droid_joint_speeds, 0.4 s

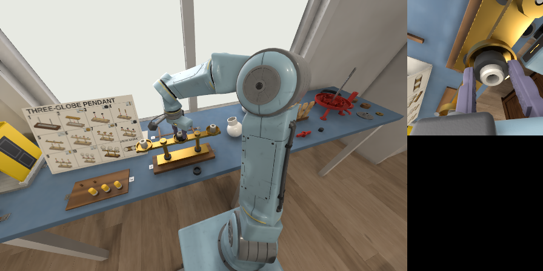R joints 23 17 50 105 -36 77 63, 470 129 1033, 0 0 -100, -79 -62 0, 37. Torso joints 437. Base. Camera 18 158 1429, 69 -23 -69, -32 -95 0

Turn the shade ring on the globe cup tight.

[-0.19, -0.09, -0.39, 0.01, 0.17, -0.04, 1.81, 0.75, -0.002, 0.000, 0.000, 0.000]
